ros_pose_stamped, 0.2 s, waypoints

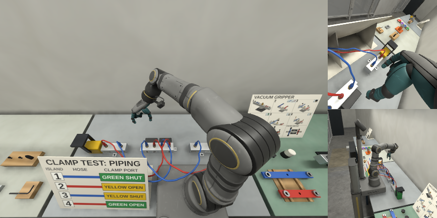R 318 258 277, -16 -10 -98, -13 99 -7, 42, tips 12 2 104, 13 76 105, 5 37 63. Base. Camera 18 159 700, 66 0 -75, -1 -100 0
pose: {position: {x: 0.3183, y: 0.2582, z: 0.2770}, orientation: {x: 0.063, y: -0.994, z: 0.043, w: 0.083}}
gripper: {position: 0.0419}
thumb: {thumb_x: 0.0124, thumb_y: 0.0021, thumb_z: 0.1043}
index: {index_x: 0.0128, index_y: 0.0764, index_z: 0.1053}
middle: {middle_x: 0.0051, middle_y: 0.0368, middle_z: 0.0626}
base: {forward: 0.0000, left: 0.0000, turn_left: 0.000}

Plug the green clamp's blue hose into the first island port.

pose: {position: {x: 0.3212, y: 0.2583, z: 0.2760}, orientation: {x: 0.063, y: -0.994, z: 0.043, w: 0.085}}
gripper: {position: 0.0418}
index: {index_x: 0.0129, index_y: 0.0766, index_z: 0.1053}
middle: {middle_x: 0.0051, middle_y: 0.0368, middle_z: 0.0627}
base: {forward: -0.0105, left: 0.0000, turn_left: 0.000}
